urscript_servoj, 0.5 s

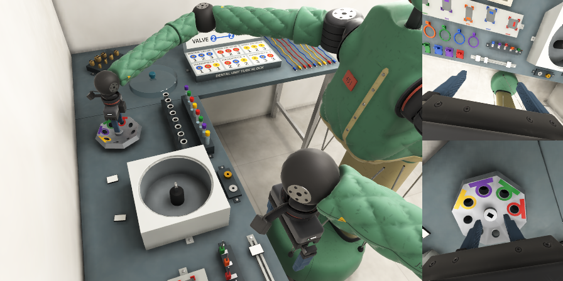R joints 81 46 -91 78 -95 81 -130, 913 -381 63, 0 0 -100, -31 -95 0, 48. L joints 108 71 -94 123 102 -98 52, 609 377 350, 0 0 -100, 0 -100 0, 110. Torso joints 691. Base. Camera 853 607 947, -23 -65 -73, -95 31 2
servoj([1.4120, 0.8115, -1.5859, 1.3565, -1.6524, 1.4129, -2.2707]) # right
rq_move(144) # right
servoj([1.8913, 1.2474, -1.6340, 2.1471, 1.7832, -1.7119, 0.9120]) # left
rq_move(0) # left
set_torso([0.691])
set_base([0.000, 0.000, 0.0000])

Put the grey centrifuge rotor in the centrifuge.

servoj([1.3810, 0.7887, -1.5912, 1.3204, -1.6651, 1.3808, -2.2902]) # right
servoj([1.8918, 1.2485, -1.6337, 2.1486, 1.7834, -1.7121, 0.9125]) # left
set_base([0.000, 0.000, -0.0002])
